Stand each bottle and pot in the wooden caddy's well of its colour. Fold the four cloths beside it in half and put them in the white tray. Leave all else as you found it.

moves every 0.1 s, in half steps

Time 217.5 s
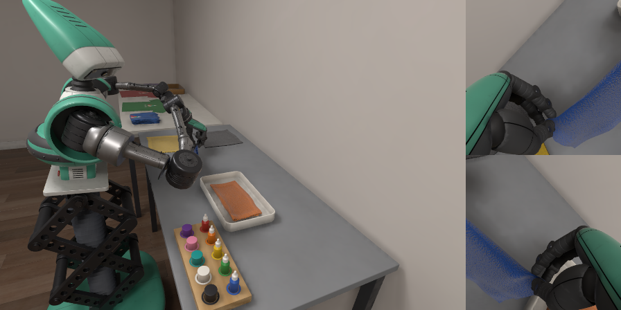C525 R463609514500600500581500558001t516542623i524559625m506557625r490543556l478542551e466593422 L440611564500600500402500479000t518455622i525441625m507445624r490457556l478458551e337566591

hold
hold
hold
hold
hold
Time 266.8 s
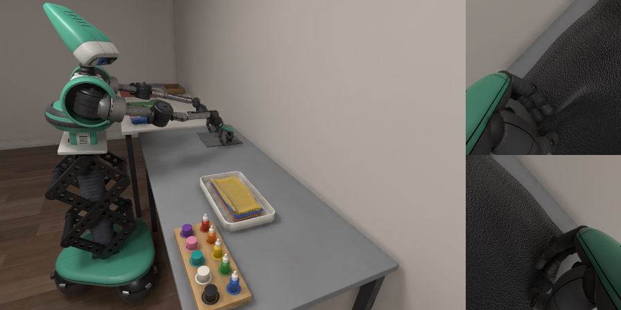C525 R492647617503600502579496561025t515528624i523568625m506568625r490541565l479539559e419585538 L469650667502600501403502477022t515471623i523434625m506433624r490460564l479461558e364583646

Rt500492501r500500501l500500501 Lt499511502i501494501r500500502l500500502
Rt500493501i500502501m500502501 Lt500510501m501495501
Rt500492501r500500501 Lt500509501i500495501
Rt500500501i500499500m500499500 Lt500499500i499500500m500501500
Rt501508499i500496499m500496499r500500498l500500499 Lt501491499i499504499m500504499r500499499l500499499
Rt501515497i500493498m500493498r500500497l500500497 Lt501483496i499508498m499508498r500500497l501500498
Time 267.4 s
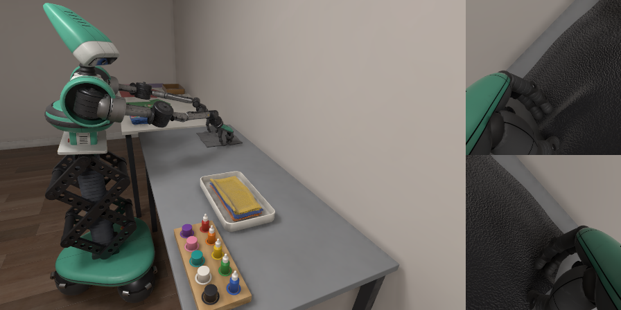C525 R492647617503600502579497561027t515527624i523568625m506568625r490541566l479539559e419585537 L469650667502600501403502477028t515474624i523431625m506431625r490460565l479461559e364583646

Rl501500497 Lt502477493i499511497m499511496l501500497
Rt501512497i499494499m500495499r500500497 Lt502479493i499510498m499509497r500500497l501500497
Rm500496499r500500497l501501498 Lt501489496m500506498r500500497
Rt501507498i499495499m500496499l500500498 Lt501490497i499508498m500504499r500500497l500500498
Rt501509497i499493499m500495499r500500497l500500498 Li499508498m500504499r500500497l500500498
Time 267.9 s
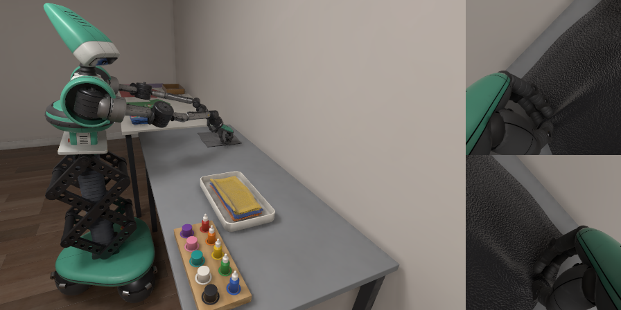C525 R492648617503600502579497561008t515539622i523562624m506561623r490540561l479540555e419585537 L469650667502600501403502477002t516456620i523438624m506441622r491460561l479461555e364583645

Rt501512496i499492498m500494498l500500498 Lt502489496i499510498m500506499l500500498
Rt502514494i499491497m499492497r500501497l500501498 Lr499499498l500499498
Rt502516494i499490497m499491497l500501498 Lt502488495i499511497m500507498r499499498l500499498
Rt502517493i499489497m499491497r499501498l500501498 Lt502486494i499512496m500508497
Rt502518492i499489496m500491496 Lt502485493r500499499l500499499
Rt502519492i499488496m500490496r499501499l500501499 Lt502484493i498513496m500509497l500499499
Rt502519491m499489496 Lt502483492m499509496r500498499
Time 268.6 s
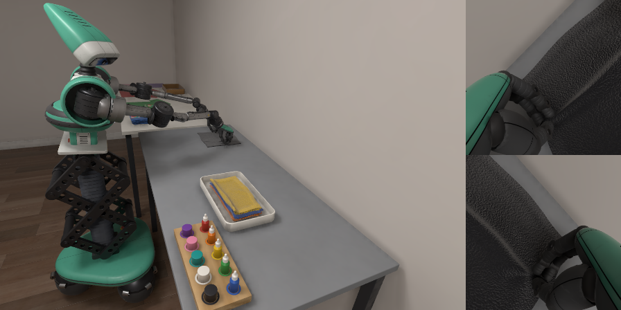C525 R493648617503600502579496561002t516542622i523559624m507559623r490542557l478541551e419585537 L469650667502600501403502477000t516456621i524440625m506443623r490459557l478459552e364583645

Ri498488496r500501499 Ll500499499
Rt502520491i498488496m499488495r500501499 Lt502482492i498513496m499510496
Lr500499499
Ri498487496 Li498513495
Rt502521490i498487495 Lt502481491i498514495m500510495
Rm499488495
R499504499t502522490
hold
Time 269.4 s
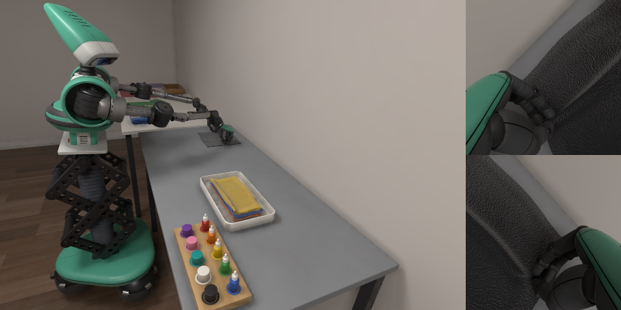C525 R493647618503600502579496561001t516541622i524557625m505557624r490543556l478542551e419585537 L469650667502600501403502477000t516456621i524441625m506443624r490457556l478458551e364583646

Rm500488494
Ri497487495
hold
R499498499 L497498500
R500490497499500501500e508488494 L497490500
R501482499t503523489m500488494e511484494 L499482501m499511495
R503474497499500501500e511484494 L499476501
